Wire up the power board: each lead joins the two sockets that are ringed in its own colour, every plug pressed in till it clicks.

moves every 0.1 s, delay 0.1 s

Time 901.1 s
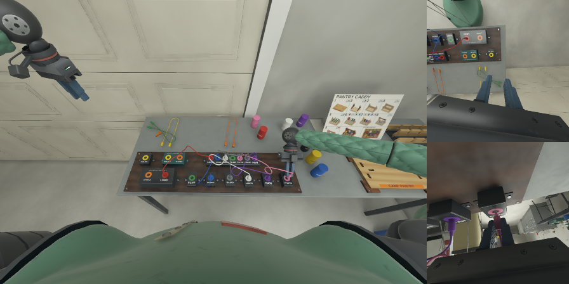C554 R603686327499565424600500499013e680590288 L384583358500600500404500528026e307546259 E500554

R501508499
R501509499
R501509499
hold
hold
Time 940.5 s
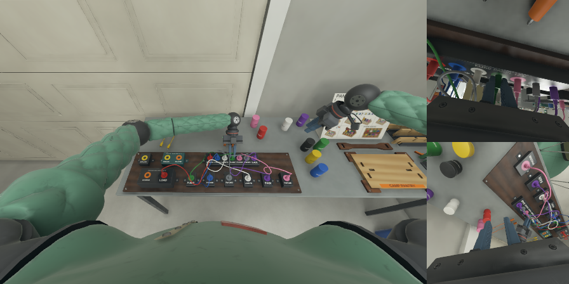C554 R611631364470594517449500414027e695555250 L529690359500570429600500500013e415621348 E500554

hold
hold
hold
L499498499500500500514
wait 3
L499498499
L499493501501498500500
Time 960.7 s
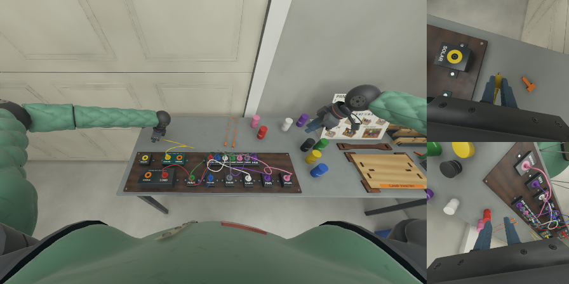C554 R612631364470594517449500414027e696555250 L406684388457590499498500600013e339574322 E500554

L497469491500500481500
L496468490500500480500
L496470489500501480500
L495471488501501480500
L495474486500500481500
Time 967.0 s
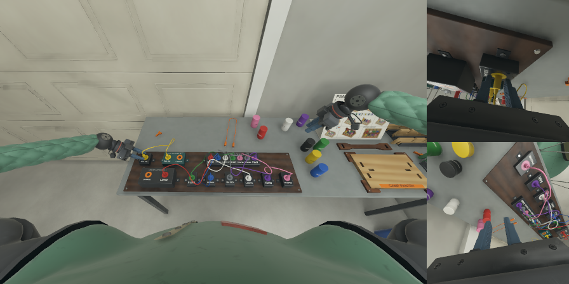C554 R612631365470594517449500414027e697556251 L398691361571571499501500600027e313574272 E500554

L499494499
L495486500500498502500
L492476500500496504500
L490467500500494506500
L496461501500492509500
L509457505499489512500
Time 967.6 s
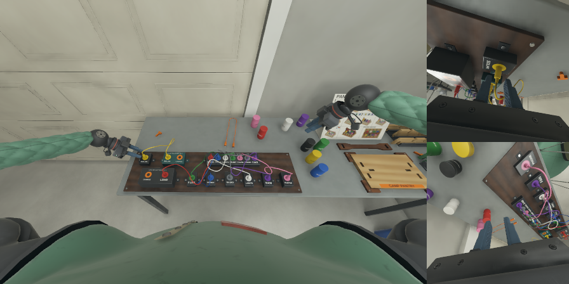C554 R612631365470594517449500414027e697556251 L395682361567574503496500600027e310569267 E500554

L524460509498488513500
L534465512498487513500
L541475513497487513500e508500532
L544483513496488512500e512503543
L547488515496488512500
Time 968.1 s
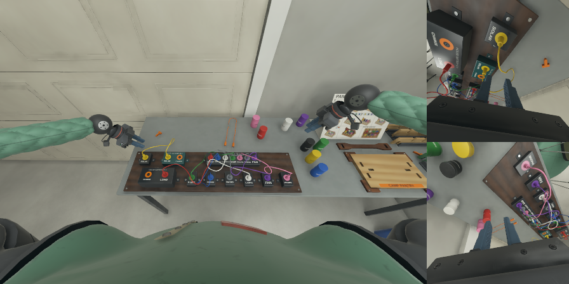C554 R612631365470594517449500414027e696556252 L410663367544589513472500596027e311564274 E500554

L547494514496488512500
L549497514495487512500
L549498514494487512500
L548499514494488512500e539510569
L547499514494488511500
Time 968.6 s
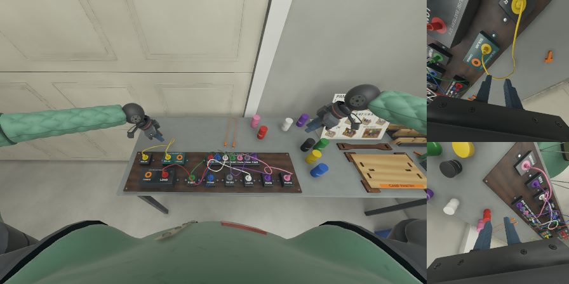C554 R612631365470594517449500414027e696556251 L433661374523597512454500589027e322569298 E500554

L548498514493488510500
L548498514493488510500
L547499513492488510500e555508559
L546499513492488510500e559506556
L547499514492488509500e560506551
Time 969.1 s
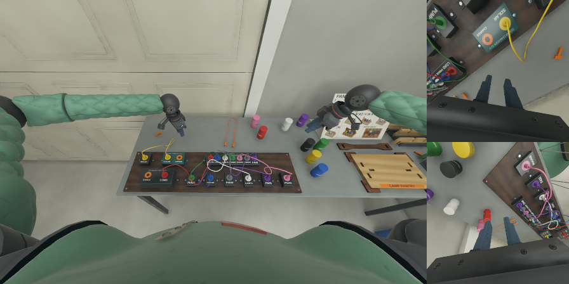C554 R612631364470594517449500414027e696556250 L457661382503600502436500577027e345573329 E500554

L548498514491488509500e563508547
L547499514490488508500e565509542
L549498514490488508500e566509538
L548499514490488508500e566509533
L547499514490489507500
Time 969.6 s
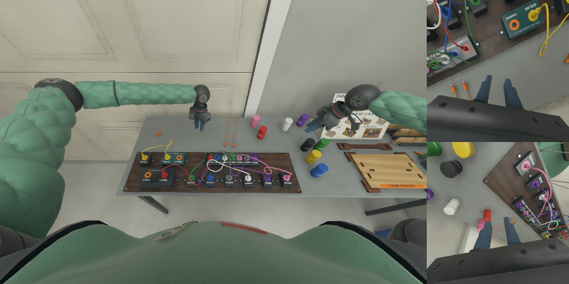C554 R612631364470594517449500414027e695555250 L483661390488598483420500560027e376576351 E500554

L546502514490488506500
L545507513489488506500
L544515513488488506500
L541523512488488505500e569523510
L537531511489487505500
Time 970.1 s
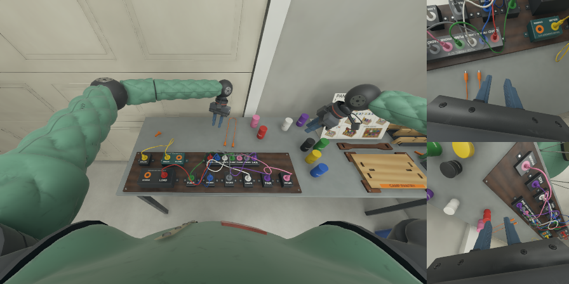C554 R611631364470594517449500414027e695555250 L507664397482590460409500542027e407583362 E500554

L532536510489487504500
L523538506490490503500
L513538503492492502500
L504532501495494501500
L499523499497496500500
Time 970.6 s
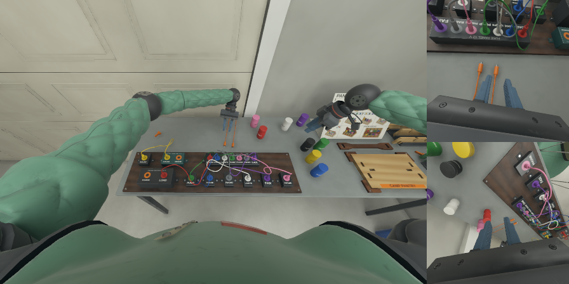C554 R611631364470594517449500414027e694555249 L522683402486579440403500523027e434598361 E500554

L498513498499498500500e521509497
L498505499
hold
hold
hold
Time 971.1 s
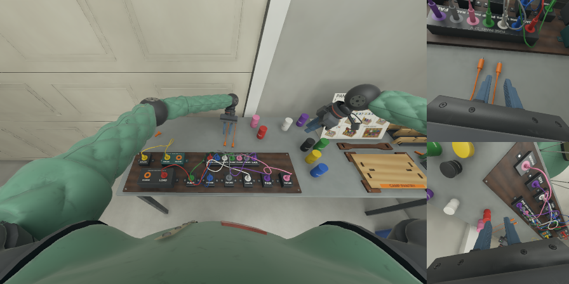C554 R611631364470594517449500414027e695555249 L522690402488577437402500519027e438602360 E500554

hold
hold
L497498498
hold
L498499498
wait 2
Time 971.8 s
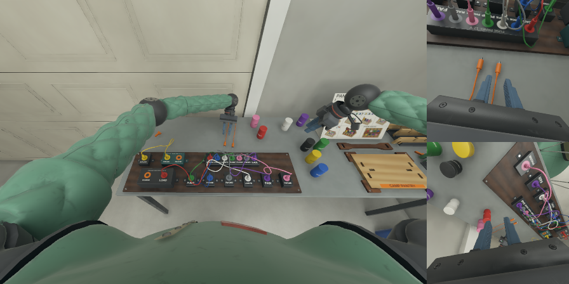C554 R611631364470594517449500414027e695555250 L522690402488577437402500519027e437602360 E500554

L498502494
L497506489
L496511483
L496513480
L495514481
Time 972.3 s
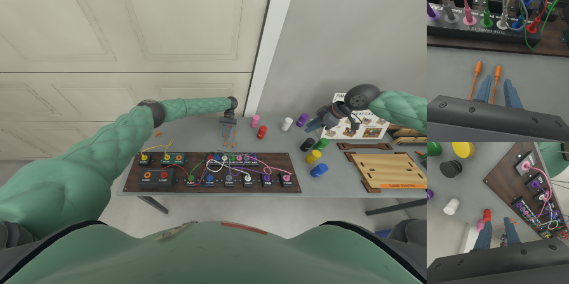C554 R611631364470594517449500414027e695555249 L521694397488577437402500519027e434604359 E500554

L496511484
L497509488
L498508492
L498507495e512504499
L499506496
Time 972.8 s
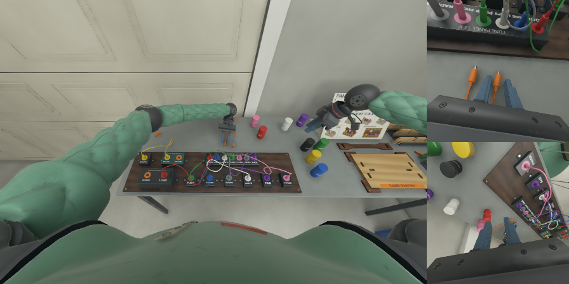C554 R611631364470594517449500414027e695555250 L520700391488577437402500519027e431608357 E500554

L499503497
hold
hold
hold
L499499499500500500473
hold
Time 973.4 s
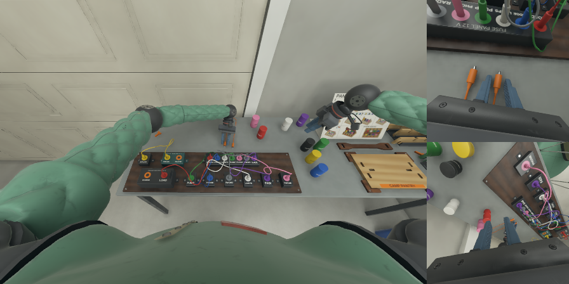C554 R611631364470594517449500414027e695555250 L520702390488577437402500519027e431609356 E500554

hold
hold
L499494499501499500500
L499487499503499499500
L498477499507498499500
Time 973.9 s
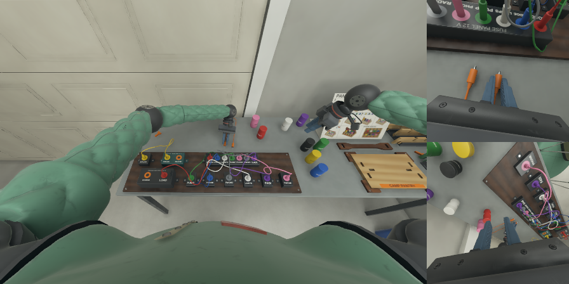C554 R611631364470594517449500414027e695555250 L520701390488577438402500518013e429608357 E500554

L497467498511497498500
L493459497514496498500e467475506
L488455494516495497500e460472505
L483455492517495497500e457469503
L480457490517495498500
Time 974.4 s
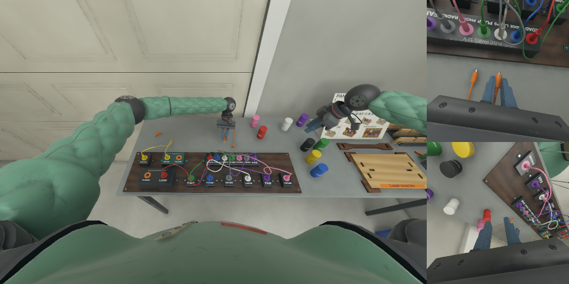C554 R611631364470594517449500414027e695555249 L517685389494589454401500513013e413597359 E500554

L478460490517495499500
L476463489517495499500
L474467489518495499500
L471472487518495499500
L468479485517495500500
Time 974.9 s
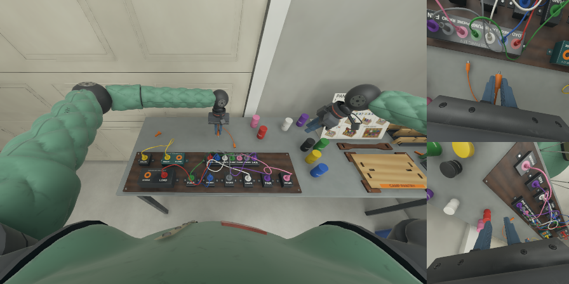C554 R611631364470594517449500414027e695555250 L505664384500599488400500502013e384580355 E500554

L463484483518495500500e464485485
L462491483517495500500
L459496482518495501500
L457499481518495502500
L457499481518495502500
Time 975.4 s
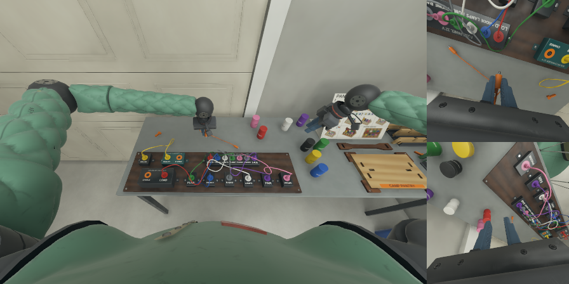C554 R612631364470594517449500414027e695555250 L486659376499598521400500493013e363576344 E500554

L458500481518495502500e469502476
L457503481518495502500e471503475
L458505481518495503500e472508474
L459508482518495503500e477512474
L461513483518495503500e479516474
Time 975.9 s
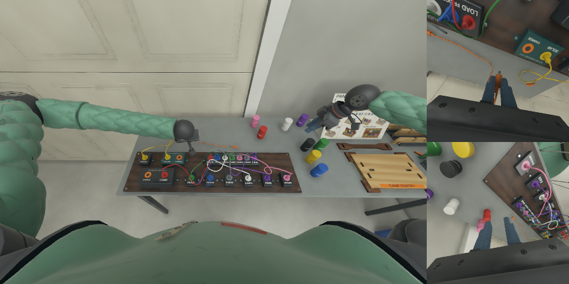C554 R612631364470594517449500414027e696555250 L465660367492586550401500484013e347579329 E500554

L462518484518495504500e483519476
L470524486517495504500e492523483
L481529491514496503500e503525492
L491529495510497502500e508524498
L496523498507498502500e509520501
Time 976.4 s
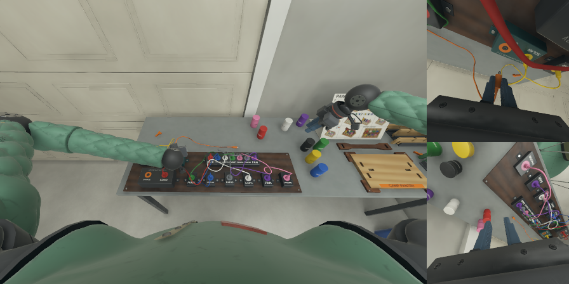C554 R612631365470594517449500414027e696556251 L450671361483569570403500477013e342588321 E500554

L499513499504499501500e507512502
L499505499e504503503
Le502500502
hold
hold
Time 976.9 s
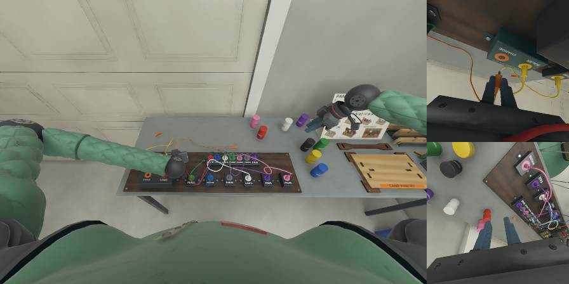C554 R612631365470594517449500414027e696556250 L449678360481564574403500475013e344593321 E500554

hold
hold
L500500499
L500500499
hold
hold
